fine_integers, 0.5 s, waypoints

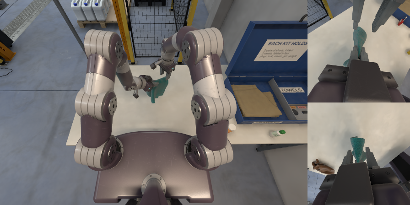R 522 -72 1055, 5 1 -100, -76 -65 -4, 41. L 488 -12 1016, 46 -63 -63, -82 -58 -2, 11. Base. Head 0 62. Camera 7 0 1662, 47 0 -88, 0 -100 0
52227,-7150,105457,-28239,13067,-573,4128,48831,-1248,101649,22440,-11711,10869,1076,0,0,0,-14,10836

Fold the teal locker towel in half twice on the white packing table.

52051,-11617,105630,-28191,13088,-1131,4830,49005,612,104114,22139,-14842,9188,559,0,-1,0,-21,10837
